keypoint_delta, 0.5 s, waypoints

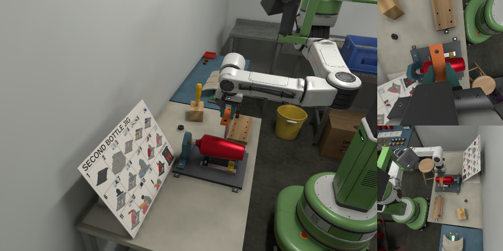R 177 558 898, 7 97 24, 95 0 -30, 29. Base. Camera 797, 2 57 82, 100 -4 0

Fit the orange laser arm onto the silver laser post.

R502506504527501489471501506 B500500500
